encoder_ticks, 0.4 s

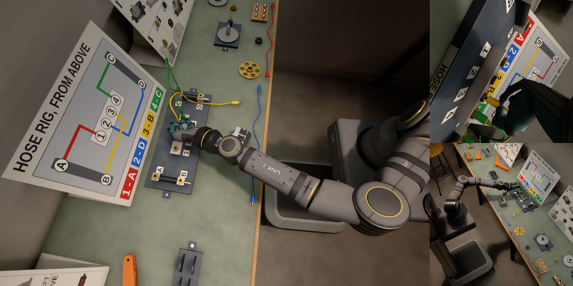R joints -56 88 -74 88 -9 -4 19, 672 -40 892, 38 -86 -35, 91 40 0, 0, tips 14 31 89, 17 45 92, 6 37 53. Torso joints 532. Base. Camera 538 267 1476, 2 -38 -92, -100 -9 1
1411,3054,1204,3045,1941,2007,2263,0,14,31,89,17,45,92,6,37,53,532,0,0,2048

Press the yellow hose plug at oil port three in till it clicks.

1410,3065,1206,3045,1945,2005,2266,0,15,35,88,17,39,88,6,37,53,532,0,0,2048
